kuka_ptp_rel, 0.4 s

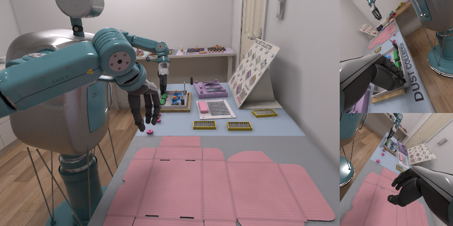R joints 93 86 -63 114 120 -76 -41, 432 -333 166, 0 0 -100, 34 94 0, 26, tips 15 26 124, 24 67 126, 6 67 125. L joints 67 98 -65 120 125 -58 -65, 372 348 49, -5 -4 -100, -27 96 -3, 9, tips 15 -34 125, 24 -57 126, 7 -57 126. Torso joints 169. Base. Camera 565 -866 418, -12 91 -39, 99 11 -6

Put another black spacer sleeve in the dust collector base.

R: GRIP(26.3)
L: PTP_REL {A1 0.08, A2 0.00, A3 0.12, A4 0.00, A5 0.03, A6 -0.14, A7 0.12}
L: GRIP(8.0)
L: SET_thumb({thumb_x -1.2, thumb_y 8.5, thumb_z 2.0})
L: SET_index({index_x 1.1, index_y -5.9, index_z 1.8})
L: SET_middle({middle_x 0.1, middle_y -1.5, middle_z 0.6})
